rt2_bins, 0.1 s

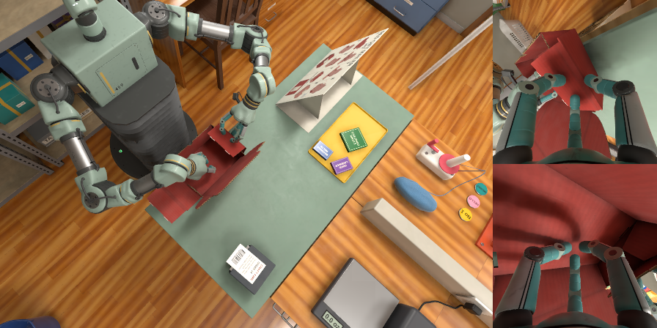R 515 -11 882, 5 46 -88, 9 88 47, 15, tips 0 -14 146, 14 8 147, -14 8 146. L 503 131 945, 0 -60 -80, 0 80 -60, 34, tips 0 25 147, 21 -12 146, -22 -12 146. Base. Camera 762 -199 1919, -13 28 -95, 73 68 10

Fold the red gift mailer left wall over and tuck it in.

0 128 128 128 128 128 128 210 128 128 128 128 128 128 128 128 128 128 128 125 129 130 128 192 128 128 128 128 128 128 128 128 128 128 128 128
